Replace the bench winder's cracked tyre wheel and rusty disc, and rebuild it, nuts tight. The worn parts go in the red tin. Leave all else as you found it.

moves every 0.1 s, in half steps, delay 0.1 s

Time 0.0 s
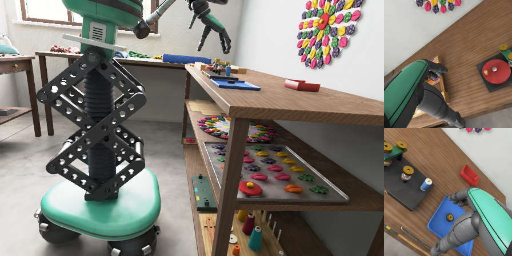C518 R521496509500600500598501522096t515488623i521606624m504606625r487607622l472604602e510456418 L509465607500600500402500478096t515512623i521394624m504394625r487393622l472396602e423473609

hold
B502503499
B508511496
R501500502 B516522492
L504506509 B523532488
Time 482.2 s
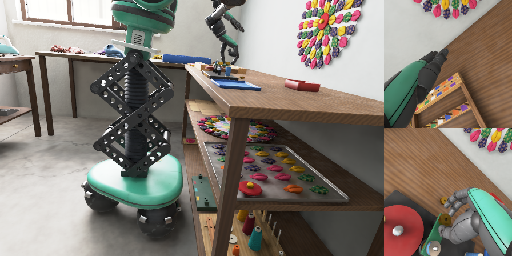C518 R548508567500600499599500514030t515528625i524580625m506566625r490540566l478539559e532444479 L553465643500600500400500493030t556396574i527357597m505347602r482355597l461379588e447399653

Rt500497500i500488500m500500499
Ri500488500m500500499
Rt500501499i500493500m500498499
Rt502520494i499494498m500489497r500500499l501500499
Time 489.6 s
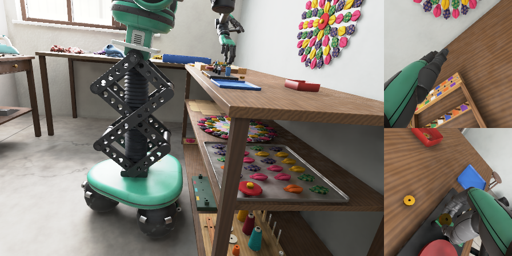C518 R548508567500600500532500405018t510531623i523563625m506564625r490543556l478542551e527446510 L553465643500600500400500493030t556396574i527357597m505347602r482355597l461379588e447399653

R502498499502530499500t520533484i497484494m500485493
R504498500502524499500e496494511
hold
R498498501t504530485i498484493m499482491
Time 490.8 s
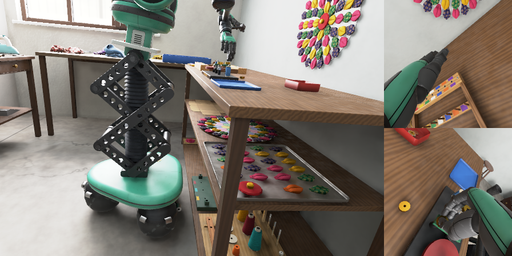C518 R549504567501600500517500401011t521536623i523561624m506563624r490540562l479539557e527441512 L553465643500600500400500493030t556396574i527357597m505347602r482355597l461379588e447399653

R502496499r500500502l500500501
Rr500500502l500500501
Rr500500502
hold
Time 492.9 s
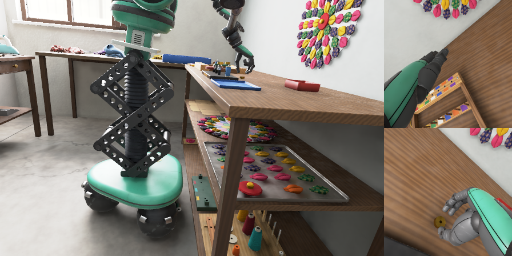C518 R570519568500600500600500507032t515524624i524570625m506571626r490540566l478539560e532445485 L553465643500600500400500493030t556396574i527357597m505347602r482355597l461379588e447399653

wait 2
R499506498
R501512497
R501520497
R500522500
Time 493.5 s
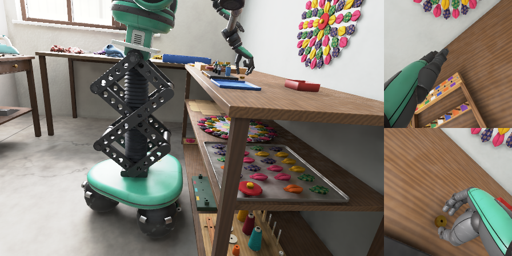C518 R570521568500600500600500507032t515524624i524570625m506571626r490540566l478539560e532446485 L553465643500600500400500493030t556396574i527357597m505347602r482355597l461379588e447399653

R500522500
R500520500
R500512500
hold
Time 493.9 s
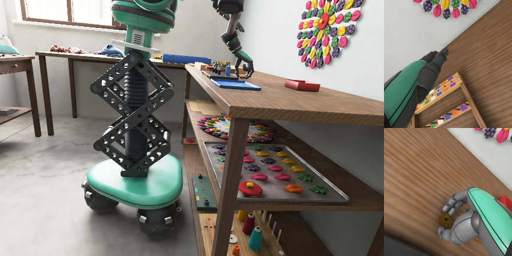C518 R570526568500600500600500507031t515524624i524570625m506570625r490540566l478539560e532449486 L553465643500600500400500493030t556396574i527357597m505347602r482355597l461379588e447399653

hold
Rt500502500i500497500m501497500
Rt500504500i500495500m500495500
Ri500495500m500495500
Rt500504500i500495500m500495500
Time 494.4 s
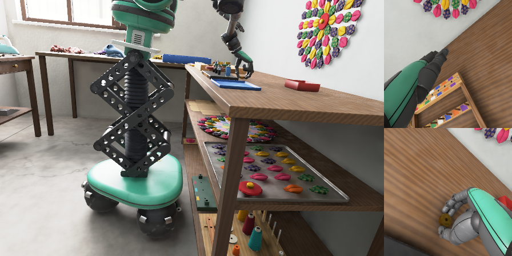C518 R571526568500600500600500507026t515526624i524567626m506567625r490540566l478539560e532449486 L553465643500600500400500493030t556396574i527357597m505347602r482355597l461379588e447399653

Rt500504500i500496500m500496500
Rt501500500i500499500m500499500
Rt501508498i499497499m500497498r500500499l500500499
Rt501515496i499493498m500493497r500500497l501500497
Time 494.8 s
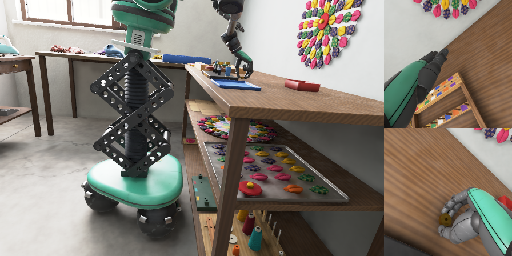C518 R571526568500600500600500507023t515527624i524564626m506565626r490540566l478539560e532449486 L553465643500600500400500493030t556396574i527357597m505347602r482355597l461379588e447399653

Rt502520494i499491497m500491496
Rr500500497l501501497
Ri499489497m499490496r500500497l501501497
Rt501515496i499492498m499491497
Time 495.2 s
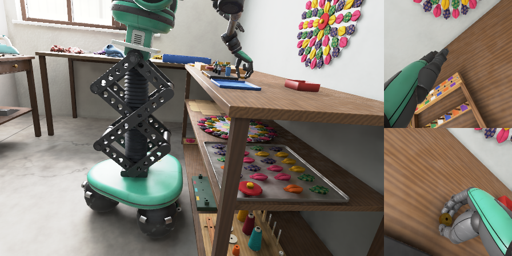C518 R571526568500600500600500507019t515529624i524563625m507564625r490540562l479539556e532449486 L553465643500600500400500493030t556396574i527357597m505347602r482355597l461379588e447399653

Rt500512497i499493499m499492498r500500497l500500498
R500498500i499494498l500500498
R500486500t501514496i499493498m500492497r500501497l500500498
R500472500t501513496i499494498m500493497l500501498
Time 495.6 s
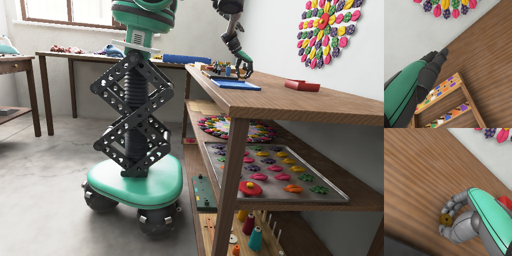C518 R570525568500600500600500507020t515529624i524563625m506564626r490540559l479540553e532449486 L553465643500600500400500493030t556396574i527357597m505347602r482355597l461379588e447399653

R500464500r500501498
R498462501l500501499e502476495
R495452498500498500500r499501499l500501499e502470490
R487440499500494500500e501466482
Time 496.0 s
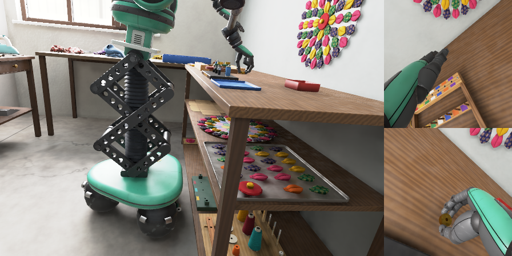C518 R570518568500600500600500507020t515528624i524563625m506564625r490541557l478541552e532445485 L553465643500600500400500493030t556396574i527357597m505347602r482355597l461379588e447399653

R464428498500490500500e499460477
R437422497500488500500r500501499e497456473
R415432495500488500500t502515496e496462476
R402450495500488500500t502517496i498493498m500492497e497472482
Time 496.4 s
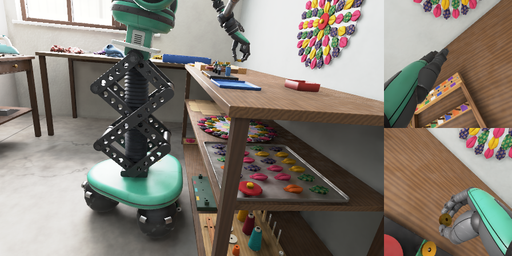C518 R561502568501600500599499515020t515528624i524563625m506564625r490542556l478542551e532437480 L553465643500600500400500493030t556396574i527357597m505347602r482355597l461379588e447399653

R395468493498486501500t502519494i498492497m500491496e497478488
R397486493499486503500i498491497m500490496e498484494
R417506495499486503500t502519494
R444522496501486502500
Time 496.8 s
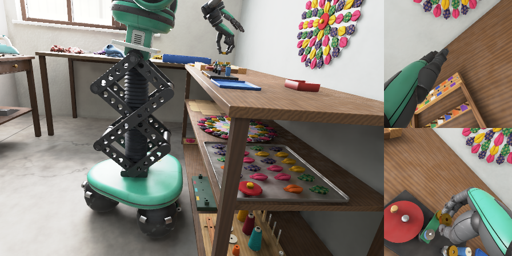C518 R539497566501600500597499525019t515529624i523563625m506564625r490543556l478542551e531431477 L553465643500600500400500493030t556396574i527357597m505347602r482355597l461379588e447399653

R471526499t502516496i499493498m499492497
R491520500498498501500t502513496i499494498m499493497
R498510501
hold
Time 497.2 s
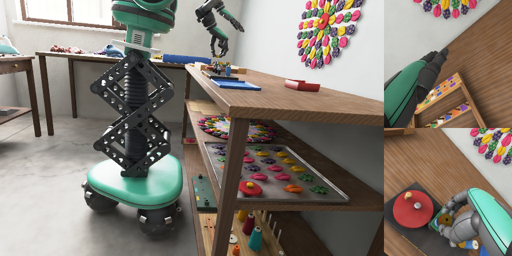C518 R533501566500600500596500529020t515529624i523563625m506564625r490543556l478542551e532434477 L553465643500600500400500493030t556396574i527357597m505347602r482355597l461379588e447399653

R500500500
hold
hold
R500502500
hold
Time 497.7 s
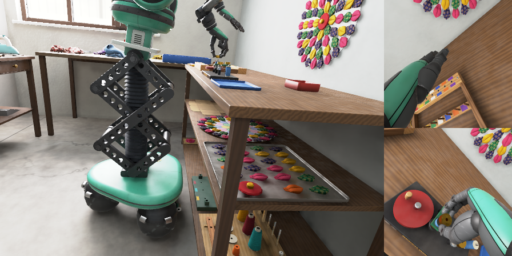C518 R533502566500600500596500529020t515528624i523563625m506563625r490543556l478542551e532434478 L553465643500600500400500493030t556396574i527357597m505347602r482355597l461379588e447399653

R500504500
R502504499
R503504497
R503504497t500514496
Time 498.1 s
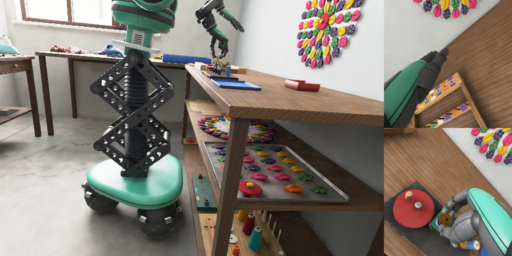C518 R534503566500600500596500529020t515528624i523563625m506563625r490543556l478542551e532434478 L553465643500600500400500493030t556396574i527357597m505347602r482355597l461379588e447399653

R500504500
R500506500
R500506500
R500504500
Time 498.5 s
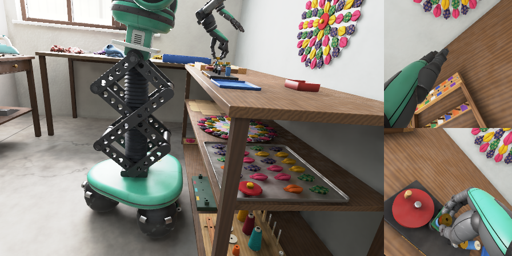C518 R534504566500600499596500529020t514529624i523563625m506564625r490543556l478542551e532435477 L553465643500600500400500493030t556396574i527357597m505347602r482355597l461379588e447399653

hold
hold
R498500501
hold
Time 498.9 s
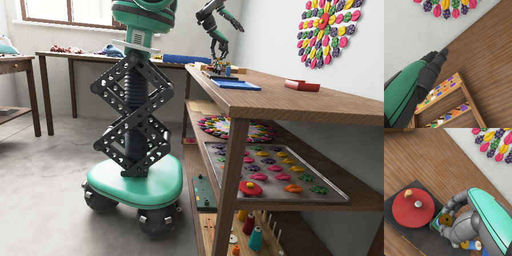C518 R534504566500600500596500529020t514529624i523563625m506564625r490543556l478542551e532435478 L553465643500600500400500493030t556396574i527357597m505347602r482355597l461379588e447399653

hold
hold
R499502498500542500500t502512497i500495499
R501504497501582502500t502511497m500494498e502520571
R500502500500598500500m500493498
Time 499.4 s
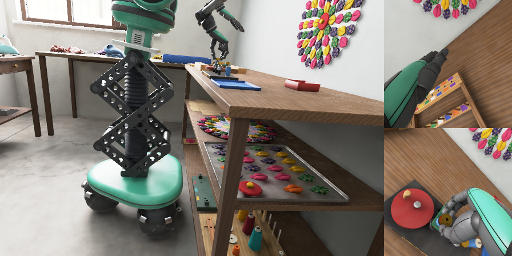C518 R534505566500600500598500517020t514529624i524563625m506564625r490543556l478542551e532437481 L553465643500600500400500493030t556396574i527357597m505347602r482355597l461379588e447399653

R499502498500600500500t502513497e493522579
R499504498500600500500t502514496i499494498m500492497
R497502499498592501500t502511498i499495499m500494498
R497502499499558503500t500504499i500499499m500498499e492520536
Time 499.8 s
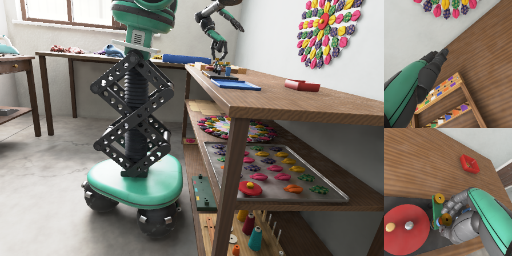C518 R534505566501600501585500447020t514529624i524562625m506564625r490543556l478542551e531442497 L553465643500600500400500493030t556396574i527357597m505347602r482355597l461379588e447399653

R497500499t500499500i500501500m500501500
Rt499498500i500501500m500501500
Rt500498500i500502500m500502500
Rt500497500i500502500m500502500
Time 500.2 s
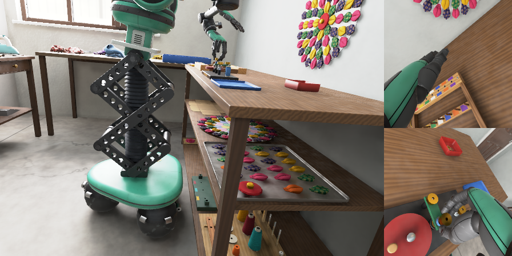C518 R534505566500600500568500427023t514527624i525565625m506566626r490543556l478542551e530444502 L553465643500600500400500493030t556396574i527357597m505347602r482355597l461379588e447399653

Rt500495500i499506500m500505500r500499501l500499501
Rt500496500i499507500r500497503l501498503
Rt501498500i499505500r500498506l501498505
R502500499t501499500i500501500r500499504
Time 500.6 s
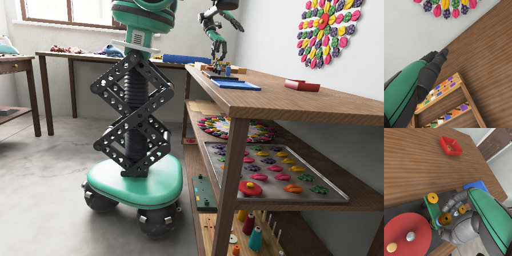C518 R534505565500600500568500427032t514523624i524570626m506570626r490541557l478540552e530444502 L553465643500600500400500493030t556396574i527357597m505347602r482355597l461379588e447399653

R515500495r500500503
R534498492r500500502l500500502
R537498490r500500502
R532500488r500500502l500500502
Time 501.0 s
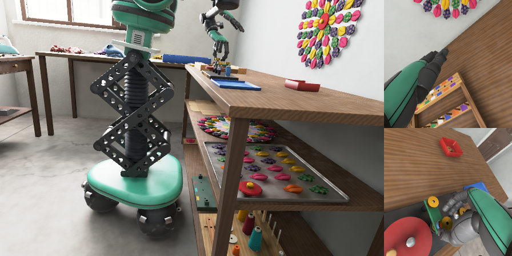C518 R537505565500600500569501427037t515520624i524571625m506571626r490540562l479539556e530444500 L553465643500600500400500493030t556396574i527357597m505347602r482355597l461379588e447399653

R524500481t501507500r500500502l500500502e504488483
R515500474t499509500r500500502e505480476
R503498471t497510500r500500502e504480479
R492500471t495508499l501500501e504482479
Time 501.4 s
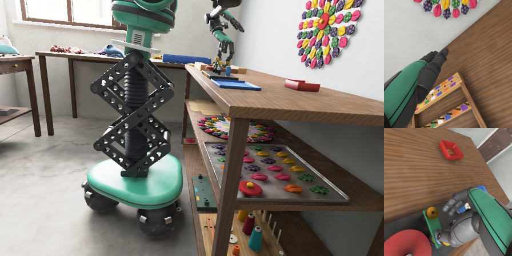C518 R543505562500600501568501427038t519519625i524571625m506571626r490540565l478539559e531442497 L553465643500600500400500493030t556396574i527357597m505347602r482355597l461379588e447399653

R481500476t493505499e502482488
R474500485t493500499e500484496
R471500497t494497500e499492503
R473500507t496495500e497500514
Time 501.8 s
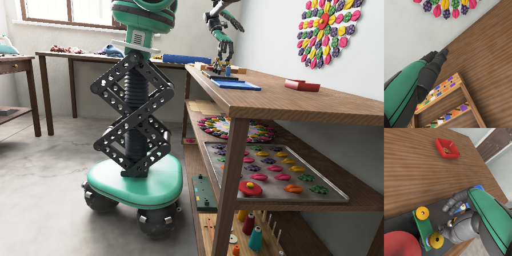C518 R540505557500600501568500427027t515529624i524571625m506571626r490540566l479539560e532438493 L554465643500600500400500493030t556396574i527357597m505347602r482355597l461379588e447399653

R477500517t498493501
R484500524t500491501
R495500528t502491501
R506500528t504492501e495514524
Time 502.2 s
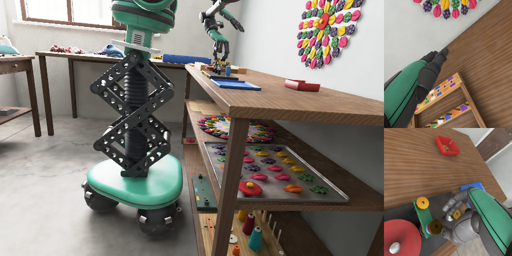C518 R535505559500600500568500427029t510527623i524571625m506571626r490540566l479539560e531438497 L553465643500600500400500493030t556396574i527357597m505347602r482355597l461379588e447399653

R518500523t506495501e496514517
R526500515t508498501
R528500505t508502501
R530500494t507505500
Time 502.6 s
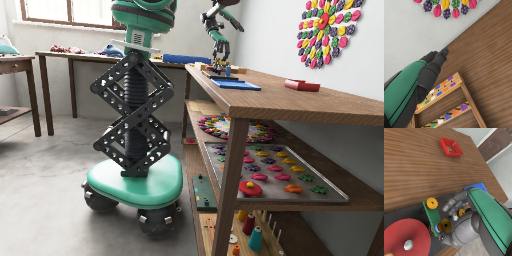C518 R538505564499600500569501427041t512515625i524571625m506571626r490540566l479539560e530440500 L553465643500600500400500493030t556396574i527357597m505347602r482355597l461379588e447399653

R523498482t503506500
R513498475t501507499e505484481
R501500473t498506499e504482479
R493500473t496506499
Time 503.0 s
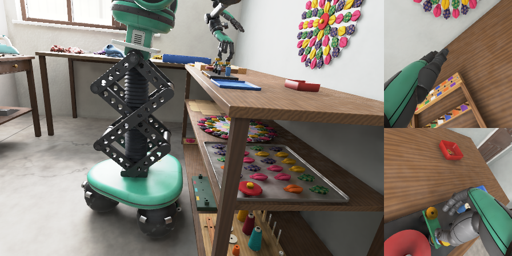C518 R543505561500600501568501427037t521519625i524571625m506571626r490540566l479539560e531438497 L553465643500600500400500493030t556396574i527357597m505347602r482355597l461379588e447399653

R482500477t493505500
R474500485t491501500
R470500496t491497500
R470502506t492494501
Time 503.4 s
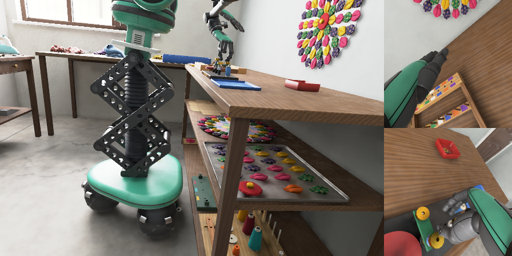C518 R540505557500600501568500427027t519529624i524571625m506571626r490540566l479539560e532437493 L554465643500600500400500493030t556396574i527357597m505347602r482355597l461379588e447399653

R475502517t495492501
R483502527t497490501
R494500531t501490501
R504500529t504491501
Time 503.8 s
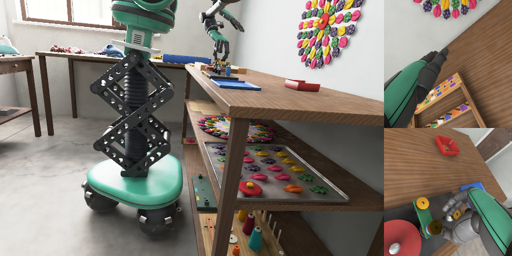C518 R535505559500600500568500427030t509527623i524571625m506571626r490540566l479539560e531438496 L553465643500600500400500493030t556396574i527357597m505347602r482355597l461379588e447399653

R516500521t506495501e496510517
R526500515t507499501
R528500503t506502501
R525498493t506506500
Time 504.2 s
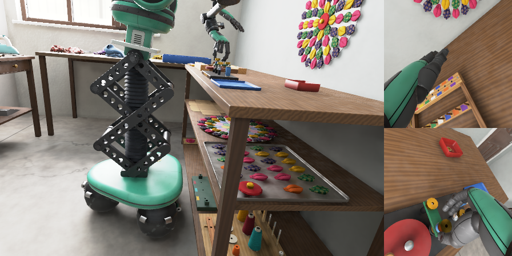C518 R538505564500600500569500427042t512515625i524571625m506571626r490540566l479539560e530440500 L553465643500600500400500493030t556396574i527357597m505347602r482355597l461379588e447399653

R519498483t503507500
R513500475t500509499e504484483
R503500472t498507499e504482479
R493500473t496507499
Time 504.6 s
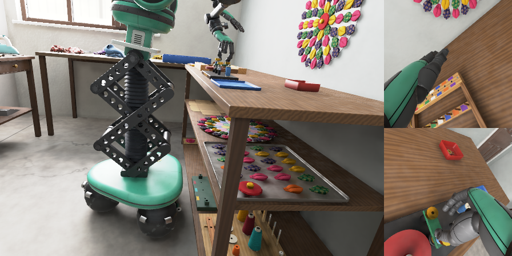C518 R543505561500600500568501427038t520519625i524571625m506571626r490540566l479539560e531438497 L553465643500600500400500493030t556396574i527357597m505347602r482355597l461379588e447399653

R482500477t494504499
R473500483t492501499
R470500496t492498500
R468502507t493495501
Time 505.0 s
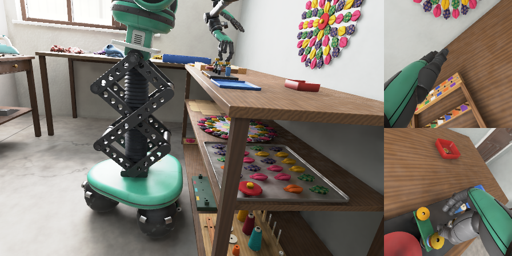C518 R540505557500600501568500427027t518529623i524571625m506571626r490540566l479539560e532437493 L554465643500600500400500493030t556396574i527357597m505347602r482355597l461379588e447399653

R473502518t495492501
R481502526t498490502e496516526
R487500536t501490502e495526533
R490500543t504491502e491524541
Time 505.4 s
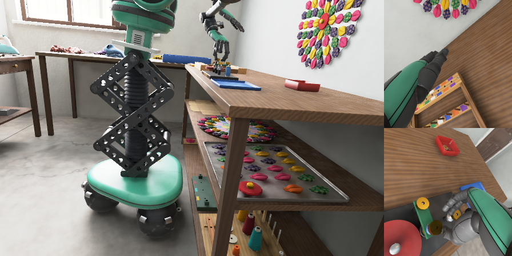C518 R535505559500600500568500427029t509527623i524571625m506571626r490540566l479539560e531439496 L553465643500600500400500493030t556396574i527357597m505347602r482355597l461379588e447399653

R495498533t506494501
Rt504500500
Rt502503500
hold
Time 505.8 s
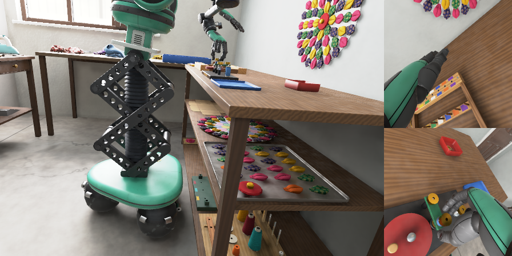C518 R534505566500600500568500427038t514518625i524571625m506571626r490540566l479539560e530442502 L553465643500600500400500493030t556396574i527357597m505347602r482355597l461379588e447399653

hold
hold
R518502497
R535502491e504508483
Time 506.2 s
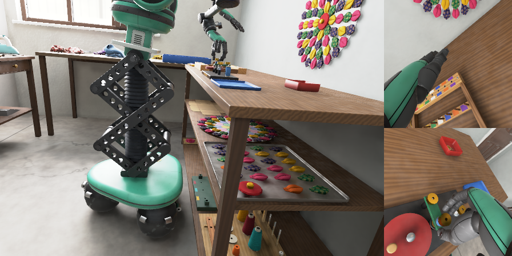C518 R534505565500600500568500427035t515522625i524571625m506571626r490540566l479539560e530442502 L553465643500600500400500493030t556396574i527357597m505347602r482355597l461379588e447399653

R538500486e504508483
R530500485t501503499
R522500480t501508499
R512500473t499510498e505484481
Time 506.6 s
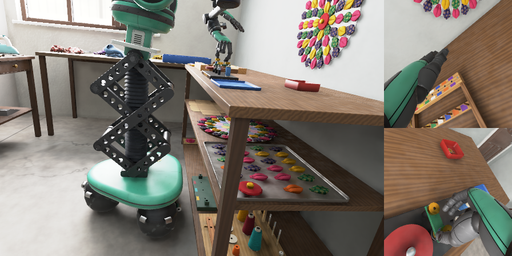C518 R541505564500600501569501427042t516515626i524571625m506571626r490540566l479539560e531443499 L553465643500600500400500493030t556396574i527357597m505347602r482355597l461379588e447399653

R500500470t496511498e504476479
R489498470t494509498e503480481
R478498479t492504499e503490486
R473500488t493500500
